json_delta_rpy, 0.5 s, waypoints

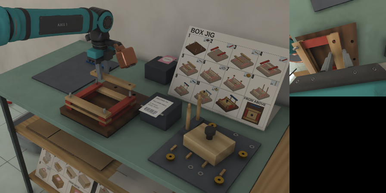R 650 -89 123, 0 0 -100, 99 -15 0, 29. Base. Camera -252 -759 730, 74 40 -54, 47 -88 -1

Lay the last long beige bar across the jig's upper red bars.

{"arm": {"position": {"x": -3.2, "y": -2.6, "z": -3.2}, "rotation": {"roll": -0.3, "pitch": 0.1, "yaw": 0.0}, "grip": 0.00}, "base": {"forward": 0.1, "left": 0.0, "turn_left": 0.0}}
